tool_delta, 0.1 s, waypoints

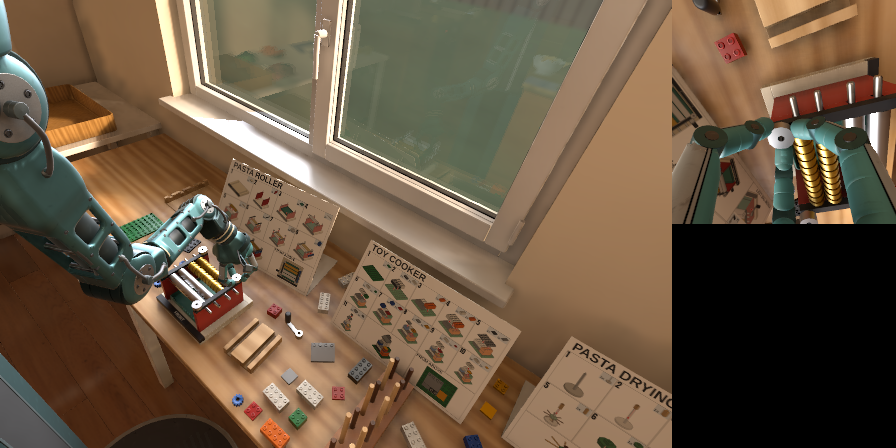R -199 788 674, -1 100 0, -99 -1 -10, 19, tips 0 -20 153, 14 8 152, -15 9 152. Base. Camera 918, 6 64 76, 99 -10 0

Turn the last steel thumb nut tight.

R500500499500500604486t500514494i487492493m514492492 B500500500
